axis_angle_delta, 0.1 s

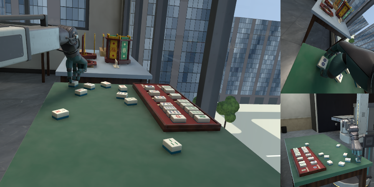R 223 707 36, -1 -1 -100, 17 99 -1, 45, tips 15 17 122, 24 76 123, 6 77 123, -9 31 78, -18 32 70. Base. Camera 491 -364 306, 4 96 -28, 100 -1 9

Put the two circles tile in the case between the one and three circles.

position: 0.1 0.1 -1.1; rotation: 0.90 -0.27 -0.34 0.1; gripper: 3.3; thumb: 0.0 0.7 0.0; index: -0.1 -0.5 0.0; middle: 0.0 -0.6 0.0; ring: 0.0 0.0 0.0; little: 0.0 0.0 0.0
base: 0.0 0.0 0.0
